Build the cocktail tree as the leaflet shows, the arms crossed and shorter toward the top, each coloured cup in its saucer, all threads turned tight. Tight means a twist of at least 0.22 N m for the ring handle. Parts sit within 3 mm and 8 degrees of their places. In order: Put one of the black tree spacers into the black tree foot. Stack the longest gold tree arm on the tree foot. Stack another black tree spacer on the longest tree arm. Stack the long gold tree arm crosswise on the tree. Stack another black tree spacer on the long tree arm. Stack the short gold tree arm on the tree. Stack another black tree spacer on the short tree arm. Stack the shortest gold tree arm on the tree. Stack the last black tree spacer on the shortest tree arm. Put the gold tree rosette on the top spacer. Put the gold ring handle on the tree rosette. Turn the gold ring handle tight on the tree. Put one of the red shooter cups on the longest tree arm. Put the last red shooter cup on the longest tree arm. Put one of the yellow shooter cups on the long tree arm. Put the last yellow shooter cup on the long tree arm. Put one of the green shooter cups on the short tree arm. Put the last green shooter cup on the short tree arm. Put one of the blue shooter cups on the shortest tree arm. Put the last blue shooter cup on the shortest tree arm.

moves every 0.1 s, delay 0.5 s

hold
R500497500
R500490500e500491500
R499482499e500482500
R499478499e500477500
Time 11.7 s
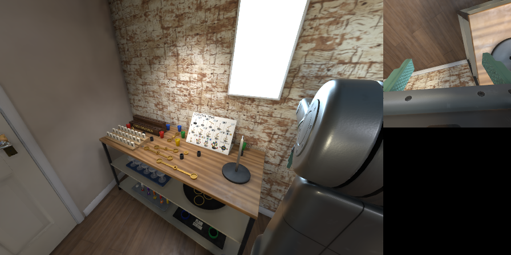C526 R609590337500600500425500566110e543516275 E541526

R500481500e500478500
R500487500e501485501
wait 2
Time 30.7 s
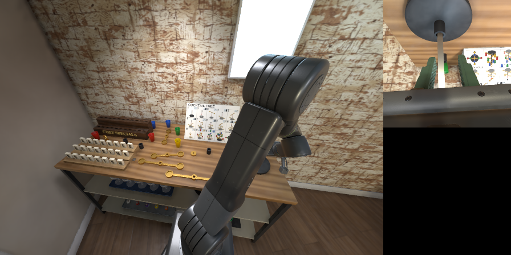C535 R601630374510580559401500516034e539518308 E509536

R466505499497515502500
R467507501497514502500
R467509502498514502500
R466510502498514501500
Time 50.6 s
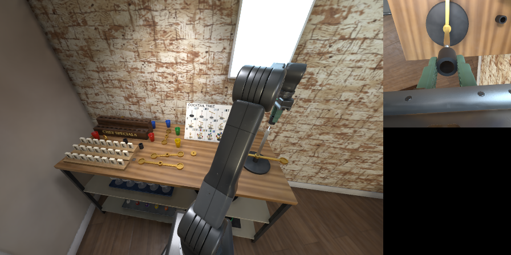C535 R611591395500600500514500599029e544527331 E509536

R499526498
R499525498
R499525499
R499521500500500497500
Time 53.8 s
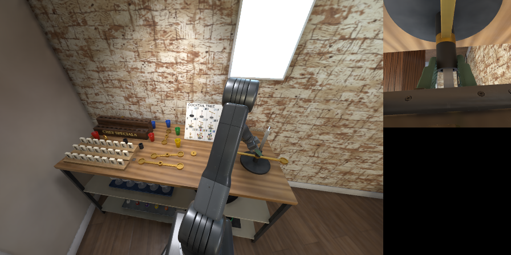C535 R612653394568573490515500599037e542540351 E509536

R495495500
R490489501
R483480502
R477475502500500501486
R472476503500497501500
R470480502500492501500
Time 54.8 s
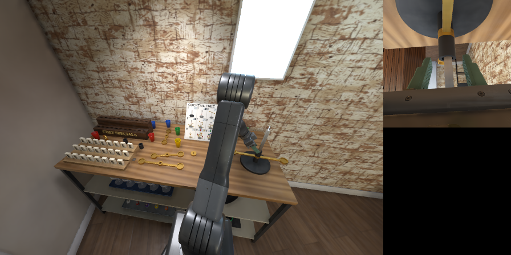C535 R601642396567574492511501599048e534533346 E509536

R468495501500481504500
R467496500499481504500
R467497499499481505500
R467498500498481505500
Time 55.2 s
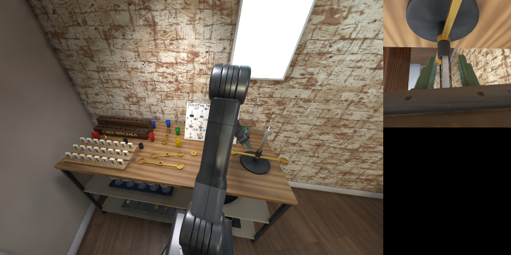C535 R587639397564577508486501599034e527526338 E509536

R466499500498481504500
R466500499498481504500
R466501498498481504500
R466502498497481504500
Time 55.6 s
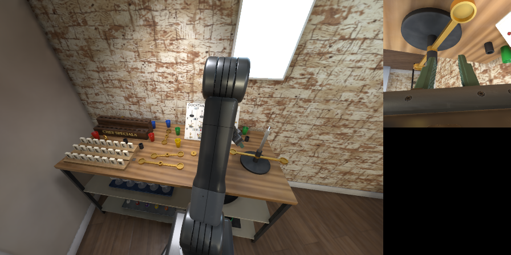C535 R575637397555580522462500592034e522521329 E509536

R465502499497482503500
R465503499497482503500
R465504498497481503500
R466505497496481503500
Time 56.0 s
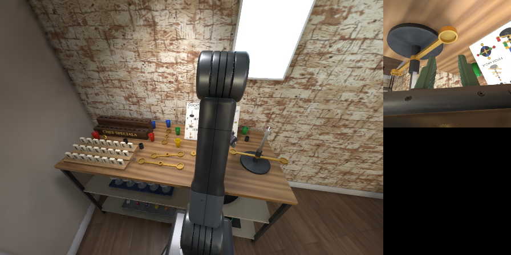C535 R561637397543584534437500578034e518518322 E509536

R466505497496481503500
R466506498497481502500
R466506498497481501500
R467507497497480501500
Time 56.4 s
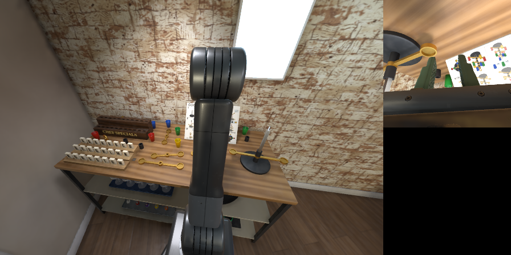C535 R544639396527587540416501555034e514517318 E509536

R467507497497480501500
R467508497497481501500
R467509497498481501500
R468509497498480500500
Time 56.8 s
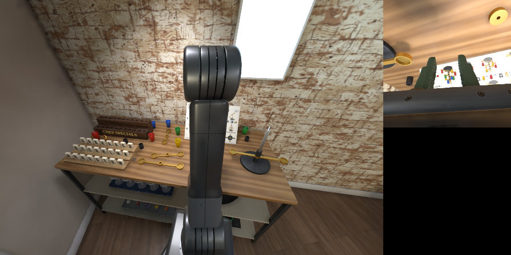C535 R529641396513590542404501529034e510516316 E509536

R469509497498480500500
R470509497498480500500
R471510497499481500500
R471509497499481500500
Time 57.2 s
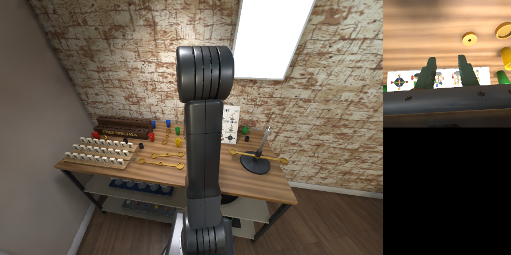C535 R515645395501591541400500501034e507517317 E509536

R472509497498480500500
R473510497498480500500
R474510497499480500500
R474509497499480500500
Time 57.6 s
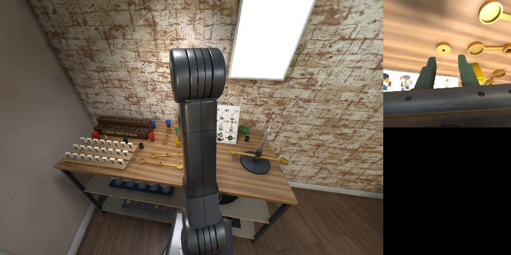C535 R504649394491592538403501476034e504518320 E509536

R474509497499481500500
R474510496499481499500
R475510496499480499500
R476509497499480499500
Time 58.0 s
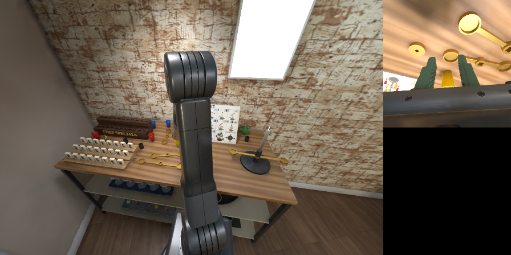C535 R491654393480593531416500445034e501520325 E509536

R476509497499481499500
R476510496499481499500
R477510496499481499500
R477509497499481500500
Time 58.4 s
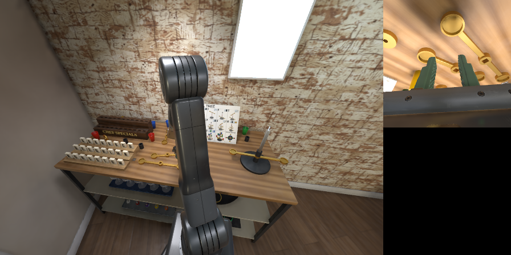C535 R481658391475594524433500426034e497522330 E509536

R477509497500481500500
R479509497500482499500
R484507497500486499500
R490504498500490500500
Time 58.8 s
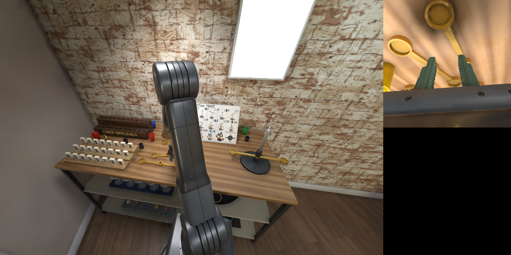C535 R470662390471595514456500410034e491526335 E509536

R495501499
R499500499500499500500
hold
hold
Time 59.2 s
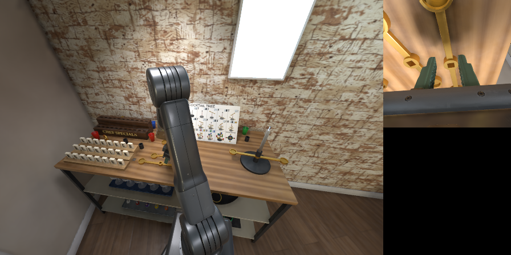C535 R461666389470595506481500402034e486529339 E509536

hold
hold
R502499499
hold
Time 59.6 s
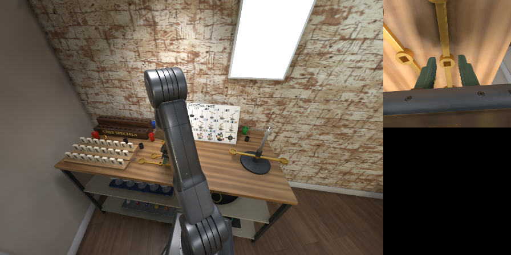C535 R460667389470595505485500401034e485530339 E509536

R502499500
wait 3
R503503499
R505508499500500500490
R505515499
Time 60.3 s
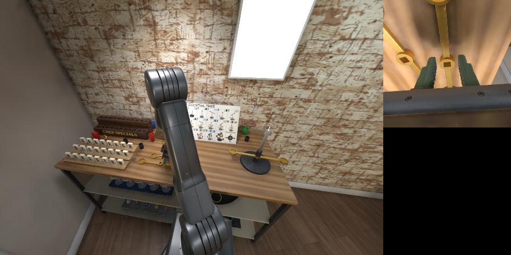C535 R461666389470595505485500401034e485530339 E509536

R503520499
R502518499
R501512500
R501505500
R501501499
